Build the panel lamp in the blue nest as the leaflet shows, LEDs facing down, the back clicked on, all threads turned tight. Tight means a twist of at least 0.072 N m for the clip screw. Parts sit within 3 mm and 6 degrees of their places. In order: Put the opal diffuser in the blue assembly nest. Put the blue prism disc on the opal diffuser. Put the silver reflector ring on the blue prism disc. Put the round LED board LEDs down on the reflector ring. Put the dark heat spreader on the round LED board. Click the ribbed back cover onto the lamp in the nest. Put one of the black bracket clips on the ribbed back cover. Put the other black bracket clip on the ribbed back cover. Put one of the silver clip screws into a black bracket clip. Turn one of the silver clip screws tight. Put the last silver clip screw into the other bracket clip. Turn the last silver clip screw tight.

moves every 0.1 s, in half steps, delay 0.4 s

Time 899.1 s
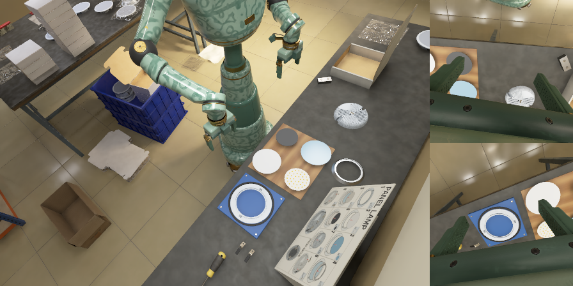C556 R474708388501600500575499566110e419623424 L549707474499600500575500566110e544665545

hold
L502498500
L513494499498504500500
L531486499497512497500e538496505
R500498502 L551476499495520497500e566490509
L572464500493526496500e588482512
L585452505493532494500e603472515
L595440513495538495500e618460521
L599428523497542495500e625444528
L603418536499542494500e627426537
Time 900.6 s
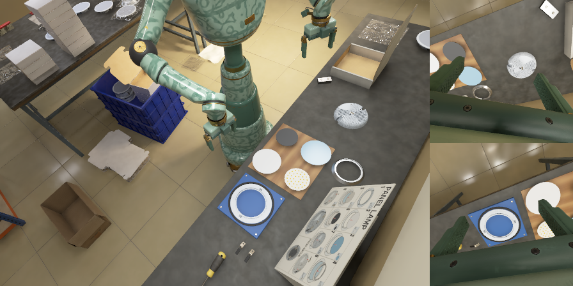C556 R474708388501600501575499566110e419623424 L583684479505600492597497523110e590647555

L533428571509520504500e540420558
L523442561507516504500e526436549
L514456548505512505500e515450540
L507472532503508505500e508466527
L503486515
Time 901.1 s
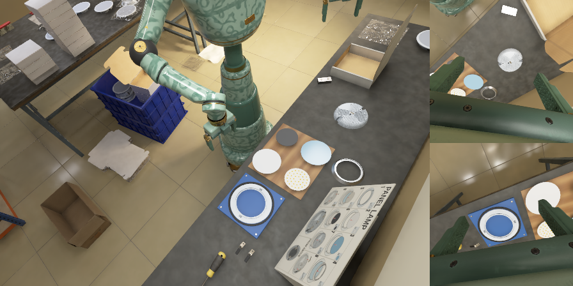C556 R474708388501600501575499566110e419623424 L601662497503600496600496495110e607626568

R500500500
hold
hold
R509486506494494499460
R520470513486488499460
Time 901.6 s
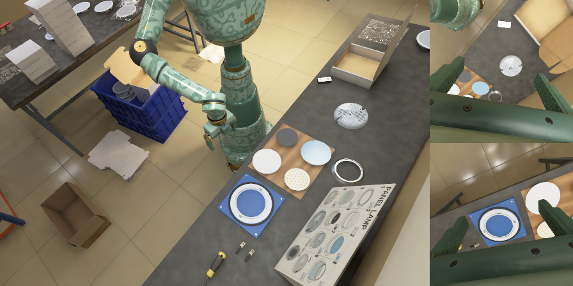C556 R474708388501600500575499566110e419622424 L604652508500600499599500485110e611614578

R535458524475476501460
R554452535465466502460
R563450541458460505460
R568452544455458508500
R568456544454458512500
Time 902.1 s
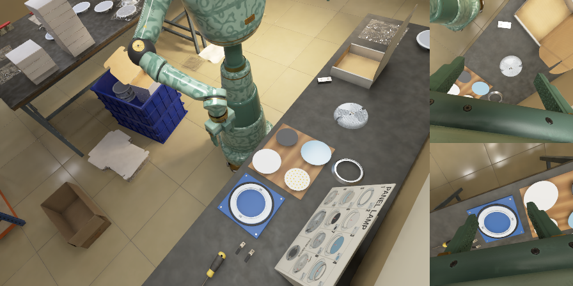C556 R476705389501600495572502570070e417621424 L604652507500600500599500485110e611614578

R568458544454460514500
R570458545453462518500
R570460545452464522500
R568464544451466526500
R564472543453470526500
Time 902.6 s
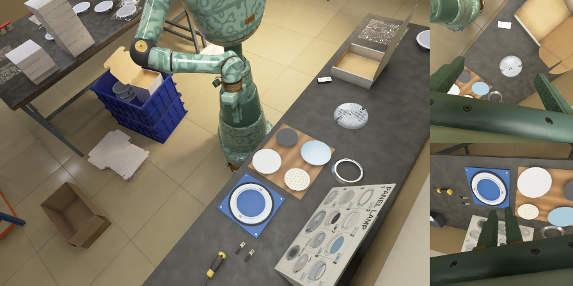C556 R493692400503591459542536583012e421623423 L604652508500600500599500485110e611614578

R550486534465478521500
R534498524476486515500e550526515
R516502512486494509500e527512508
hold
R498502502500500500500
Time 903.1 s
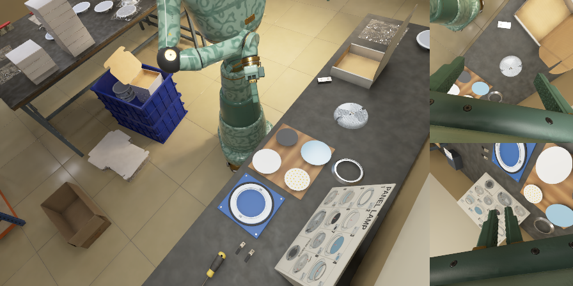C556 R511682411507566425504575566012e440635426 L604652508500600500599500485110e611614578

hold
hold
R500504500e497512503 L500504502
R500510500e491528512 L500510500e503496503
R498518500e488542518 L500518500e505496503
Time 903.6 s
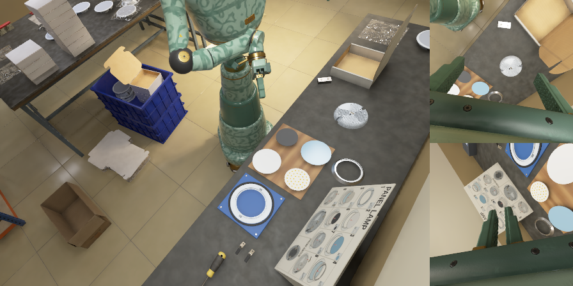C556 R516682414507557418495582557012e447638428 L604652507500600500599500485110e611614578

R498526500e488550518 L500526500e505508503
R500534500e490558518 L498534502e504520501
R502540502e492562519 L500540500e504526501
R500548502e492564519 L500546500e503532503
R500552500e492564519 L500550500e502536500
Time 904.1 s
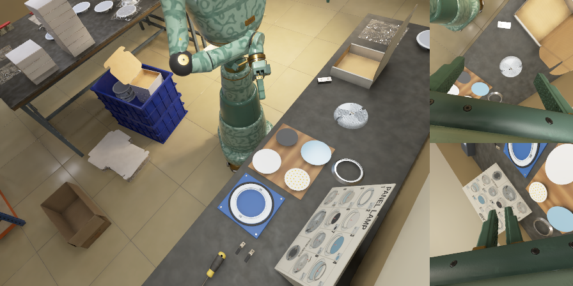C556 R515685414507558418495582557012e445646431 L604655508500600500599500485110e612615578

R498548500e492560517 L500548500e502538500
R500542502e495554513 L500542500e502536500
R500540502e495552511 L498540502e502534500
R500540500e495552511 L500540502e502534500
R500536500e496550509 L500536500e502534498
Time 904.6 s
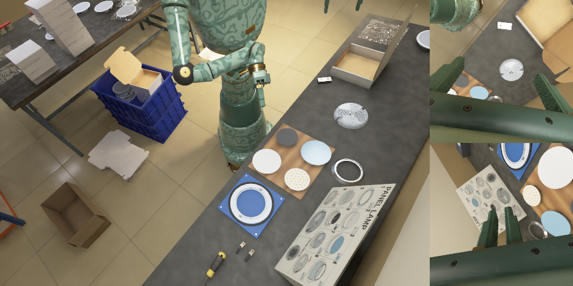C556 R516697414507558419495582557012e443660435 L604667508500600500599500485110e613622579

R500540500e498552510 L500540500e502536498
R500540502e498552510 L500540500e502536498
R500540502e497552512 L500540500e502536498
R500540500e497552512 L500540502e502536498
R500540500e498552510 L500540502e504536499
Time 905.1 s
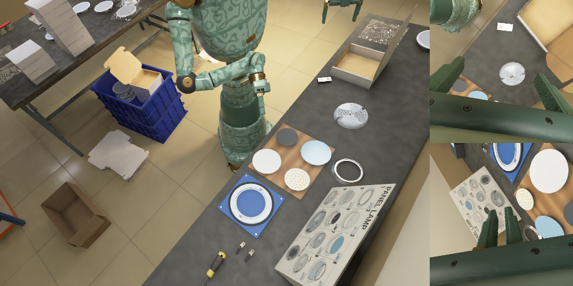C556 R516709414507558419495582557012e442678439 L604679507500600500599500485110e613633579

R500542502e498552510 L498542500e504538499
R500540500e498552510 L498540500e503538497
R500542500e497552512 L500540500e504538499
R498542502e497552512 L500540500e504538499
R498540502e498550510 L500540500e504538499
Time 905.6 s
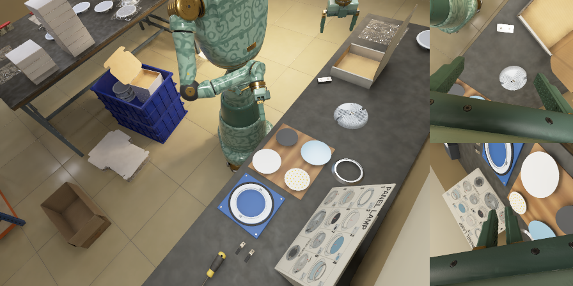C556 R516719414507558419495582557012e441689441 L604689508500600500599500485110e614641579

R500540500e498552510 L500540502502500500500e504538499
R500540500e499552512 L500540502e504538499
R500540500e499552512 L500542500e504538499
R500540500e499552512 L500542500e504538499
R500540502e499552512 L500540500e504538501
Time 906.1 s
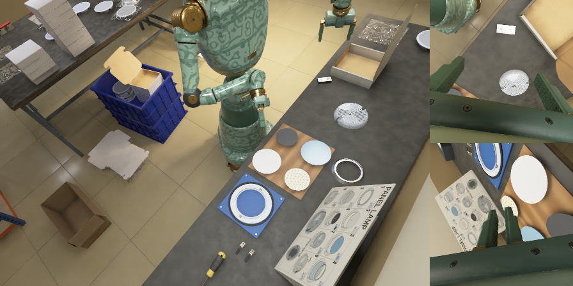C556 R515732414507558419495582557012e441706445 L604702507500600500599500485110e615654579

R500538500e499550512 L498538500e504538501
R500538500e499550512 L498538500e504536501
R500540502e499552514 L500538500e506536501
R500538502e498552516 L500538500e506538501
R500538500e498552518 L500540502e506538501
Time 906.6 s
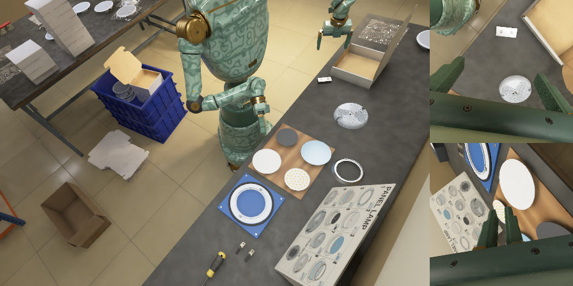C556 R516743414507558419495582557012e440720448 L605713507500600501599500485110e616664578

R500538500e500552518 L500540502e506536501
R500534502e499552520 L500534500e506534499
R500528500e501554523 L498526500e506532499
R500518500e503542523 L498518500e506522499
R500510500e501526523 L500510500
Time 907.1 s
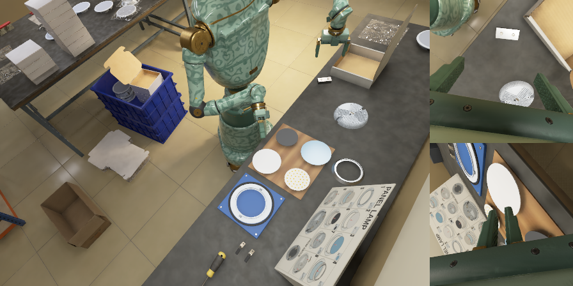C556 R516754414507558419495582557012e440734452 L604724508500600501599500485110e618674578

Re500510518 L500502502498500500500
R500500502
L500502502500500500500
hold
hold
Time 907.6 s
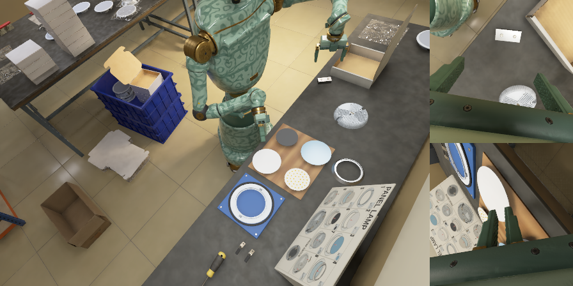C556 R516759414507558419495582557012e441743458 L604729507500600500599500485110e619679578

R499512485 L498500500
R500524473
R500532471500498500500
R501534476
R501524478
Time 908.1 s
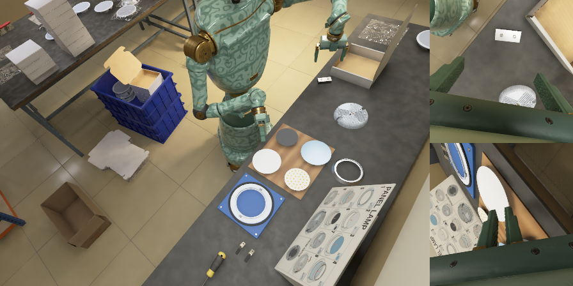C556 R516759414507558418495582557012e441743459 L604730508500600500599500485110e619679578

R502512480
R501504488
hold
hold
hold
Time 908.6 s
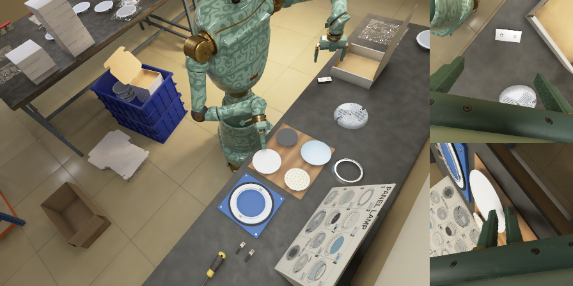C556 R516767407507557418495582557012e440741454 L604730508500600500599500485110e619679578

R500500500500500500495
hold
R500500500500500500497
hold
hold
hold
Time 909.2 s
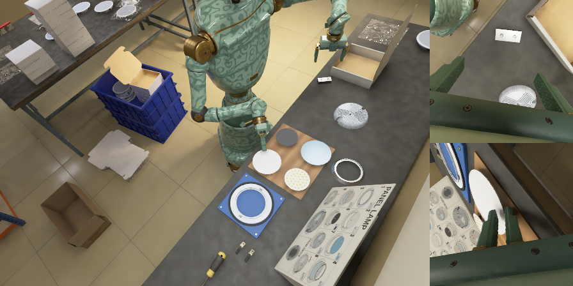C556 R516767406508557418495582557005e440741452 L604730508500600500599500485110e619679578

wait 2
R500484498494500501500
R501464494488500499500
R502452490484500498500
R500442490480500498500
R500428492484500498500e505496489
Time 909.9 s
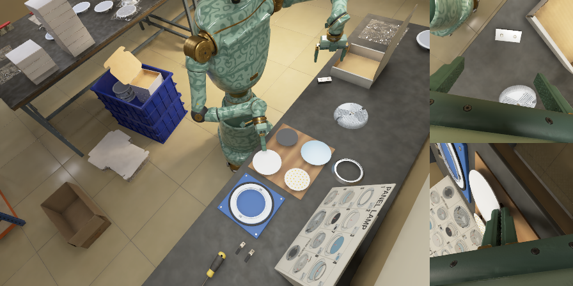C556 R516767406508557418495582556003e440741452 L604730508500600500599500485110e619679578

R498420489490500500500e509496486
R487428460494506499500e507490479
R472446424498512500500e501484467
R461468399500516500500e493476457
R456488387500518500500e488470454
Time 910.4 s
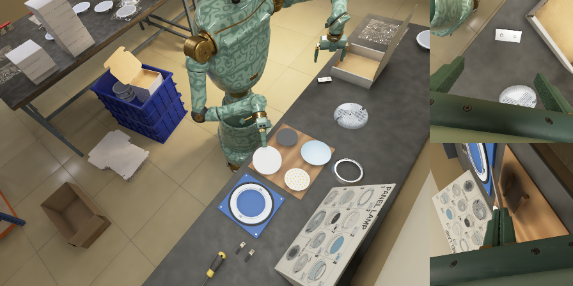C556 R516751403508544410496590543000e441740450 L604730508500600500599500485110e619679578

R453498383498518500500e488466454
R453506383498518500500e490466455
R456514394500518500500e495470460
R463518410500514500500
R473520438500510500500
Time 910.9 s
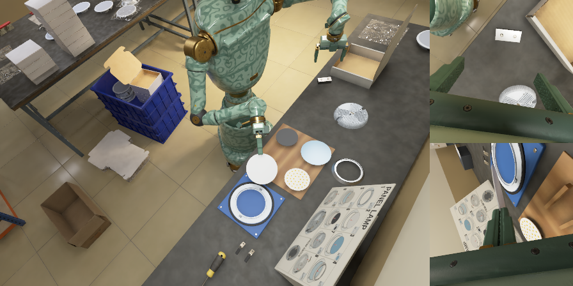C556 R509742383498542409500591542000e440735442 L604730507500600500599500485110e619679578

R483520465
R493512484
hold
hold
R500500502
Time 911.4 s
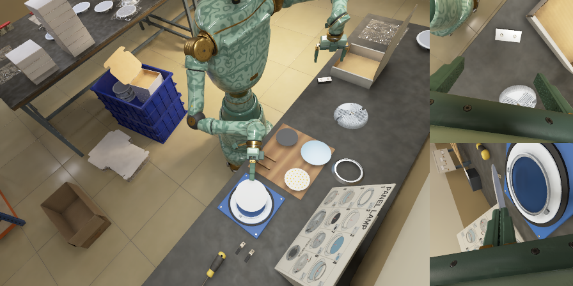C556 R498746357485542411506591542000e439728432 L604730507500600500599500485110e619679578

R500502502
R500516508500502500500
R504528511
R501528504
R499522496
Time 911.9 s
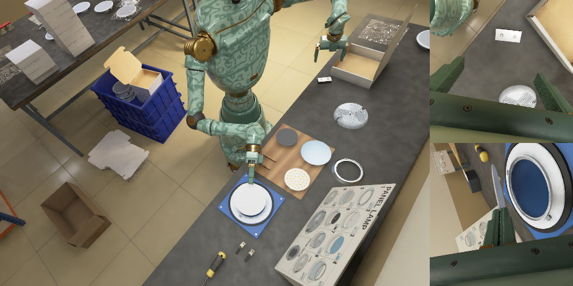C556 R497747355485542411506591542000e439727432 L604730508500600500599500485110e619679578

R498516491
R498510491500500498500
hold
R500502500
R500502502
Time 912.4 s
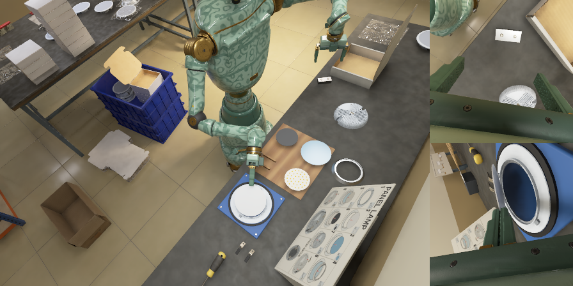C556 R497754355484542411507591542000e440729433 L604730507500600500599500485110e619679578

hold
hold
hold
R500500500500500500513
hold
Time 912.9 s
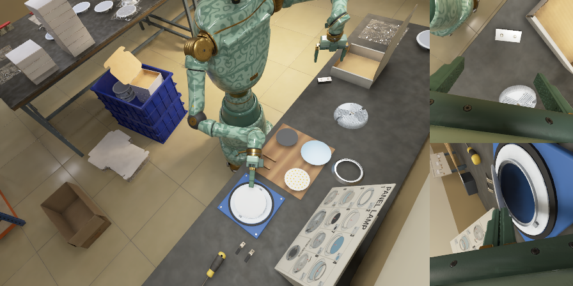C556 R497755354484542411508591542000e440729433 L604730508500600500599500485110e619679578

hold
R500498502
hold
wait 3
R500506502502500500500
R501518506509500498500
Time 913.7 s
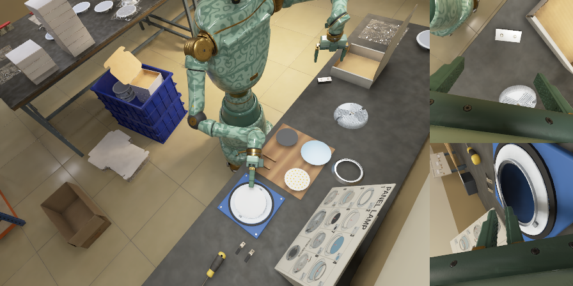C556 R497755355484543411507591542014e440729433 L604730508500600500599500485110e619679578

R503526507513500497500
R501528504513500497500
R499526504513500499500
R499522504511500498500
R500514508506500499500
R502506511
R503502513502500500500
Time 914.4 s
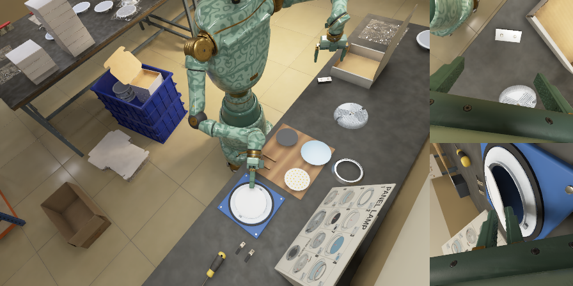C556 R498760356485550414509587549014e440729434 L604730508500600500599500485110e619679578

R502498517
R502486519e495500503
R503466521e494500501
R503454523
R503458521
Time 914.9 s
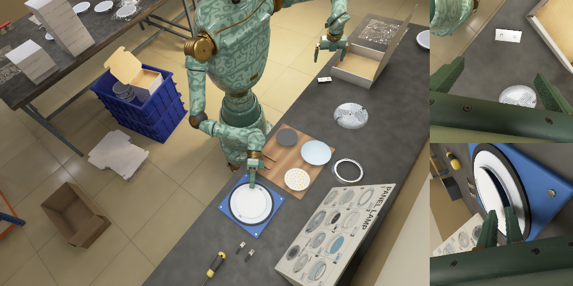C556 R498764358485554417509584554014e441730435 L604730508500600500599500485110e619679578

R503470513
hold
hold
hold
hold
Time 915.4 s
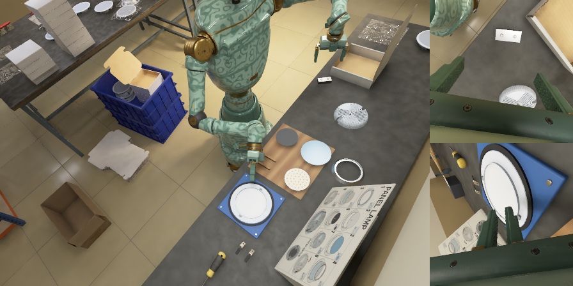C556 R499755363485555417509584554014e440731436 L604730508500600500599500485110e619680578

R512490511500494500500
R529484525500484500500
R555486545500472498500
R576490562502462498500
R591496576502454500500e501494494
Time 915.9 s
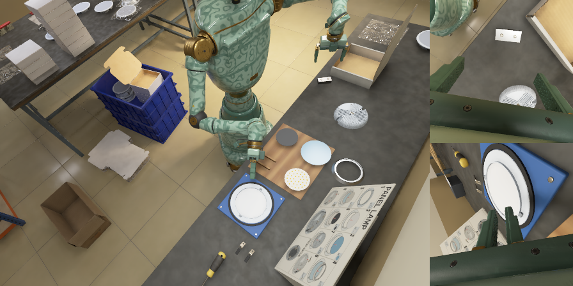C556 R500754364486555417509584554014e440731436 L604730508500600500599500485110e619680578

R602502583502448500500
R604508585502446500500
R605510589502444500500
R604512591502444500500
R602516591502444500500e528492486
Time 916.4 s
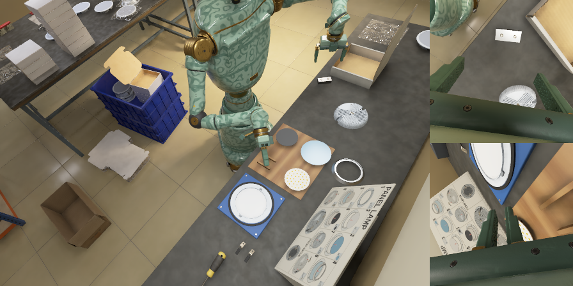C556 R519751379513555418491583555014e440731436 L604730508500600500599500485110e619679578

R594520583502450500500e530490484
R580524572502456500500
R554524551502468500500
R532520532502480500500
R515512516
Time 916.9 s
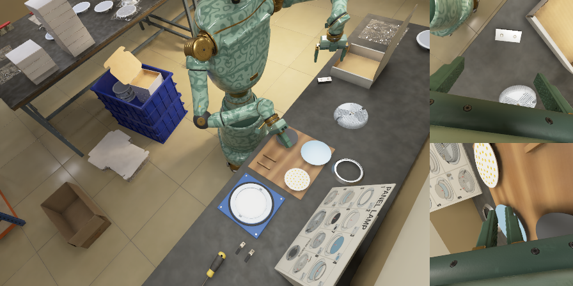C556 R547755403550557435465583544014e446730434 L604730508500600500599500485110e619679578

R505504505
hold
hold
hold
R510510492
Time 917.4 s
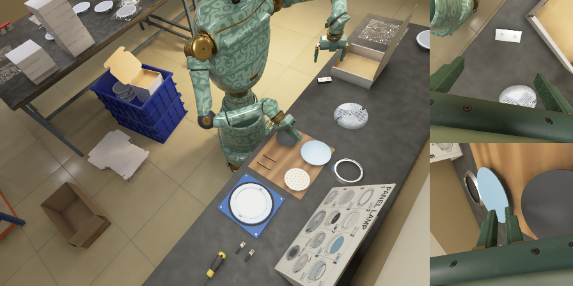C556 R558759413562557447456582537014e452730433 L604730508500600500599500485110e619679578

R520520484500498498500
R520528482
R516532485
R515522489500500500500
R515508489
R510502492
R502500498
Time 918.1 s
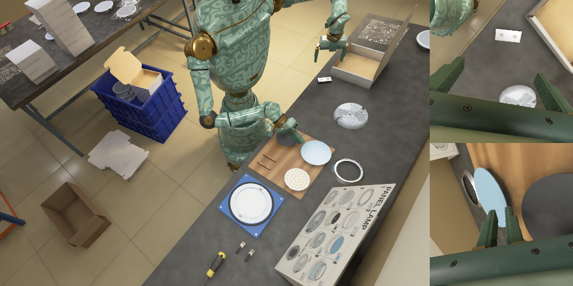C556 R561764410563557447456582537014e454729433 L604730508500600500599500485110e619679578

hold
hold
R500498500500500500494
hold
R500498500500500500497
R500500502
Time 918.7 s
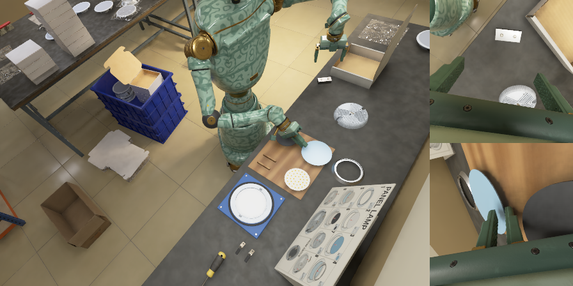C556 R564767408563557447456582537014e457729433 L604730508500600500599500485110e619679578

hold
hold
R498500500500500502497
hold
hold
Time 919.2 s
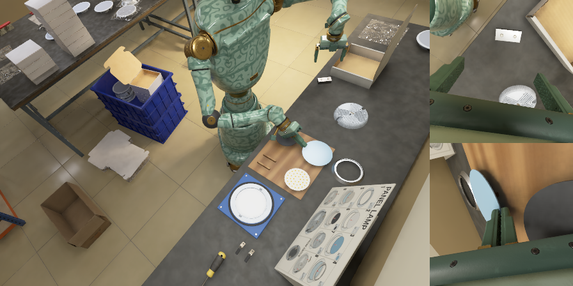C556 R564766408563557447457582537003e457729433 L604730508500600500599500485110e619679578

R502482498497500495500
R507464495492500490500
R510450494489500485500
R510442494487500485500
R505428495490500490500
R496416491494502492500e496482481
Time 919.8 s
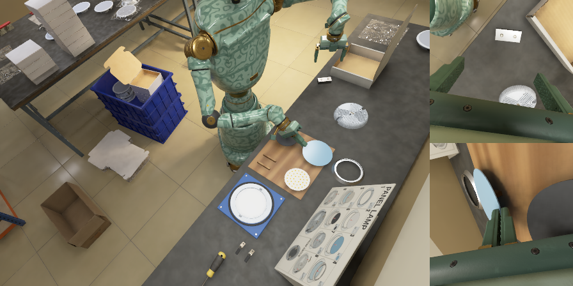C556 R565763407565553445460585534002e457729433 L604730508500600500599500485110e619679578

R460430468497512495500e476482480
R423454442498524498500e454490487
R400476426500532500500e440492493
R393488420500536500500
R388494417500536500500
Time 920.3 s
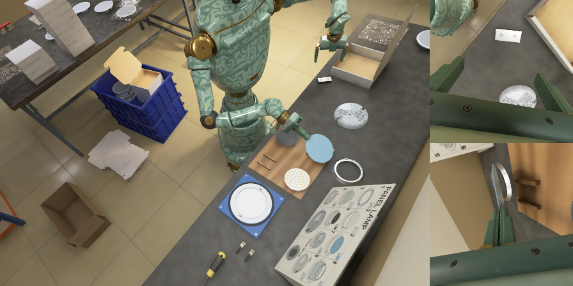C556 R565746405569542441468591528000e455728431 L604730508500600500599500485110e619679578

R387498419500536500500
R386502417500538500500
R387504419498536500500e447482498
R387508421498536500500e449478497
R388510423500536500500
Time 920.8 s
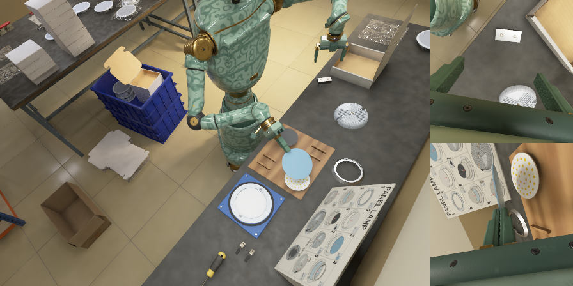C556 R537741385548542423478591536000e440725429 L604730508500600500599500485110e619679578

R397514429500534500500
R409516438500530502500
R434518456500520502500
R459518474500512500500
R480512487
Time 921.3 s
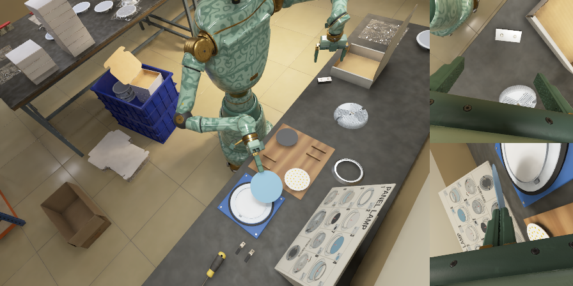C556 R504743362518542411492591541000e424719429 L604730508500600500599500485110e619680578

hold
R500500500500502500500
hold
hold
R499510504
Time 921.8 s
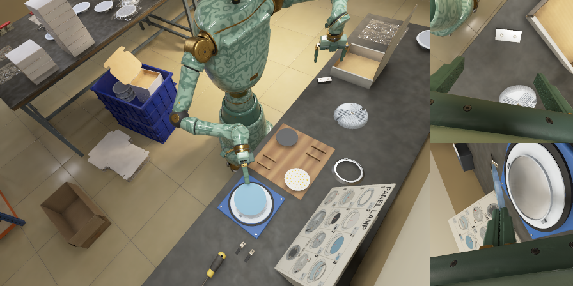C556 R494747355509542410496591542000e421718430 L604730508500600500599500485110e619680578

R501520506
R503524505
R503524503
R500520500
R498514500
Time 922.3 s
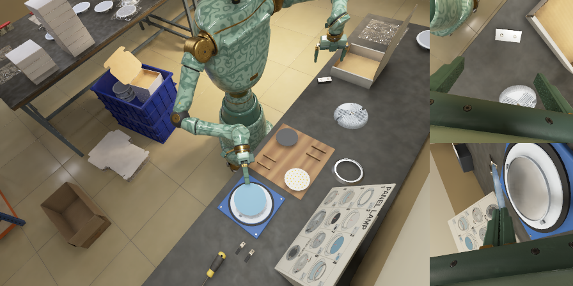C556 R494749356508542410497591542000e422719431 L604730508500600500599500485110e619680578

R500508500
hold
hold
hold
R500500502500500502514
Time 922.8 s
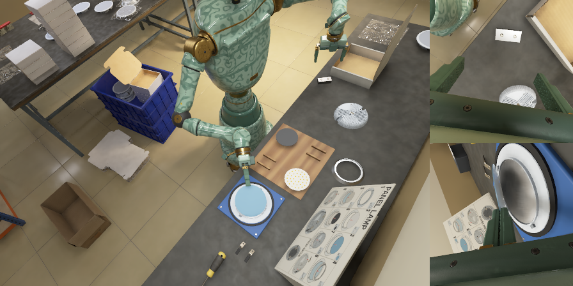C556 R494754356508542410497591542000e423721432 L604730508500600500599500485110e619680578

hold
R500498500
hold
hold
hold
hold
